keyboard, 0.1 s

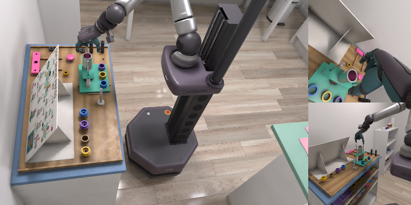R -154 884 917, -3 99 11, -98 0 -19, 53, tips 15 -1 125, 15 89 126, 6 44 75, -10 40 66, -21 39 60. Base. Camera 1116, 14 79 59, 98 -17 0

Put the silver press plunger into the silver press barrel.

> d11 r1 s19 k1 x12 thumb 0 4 0 index 0 -5 0
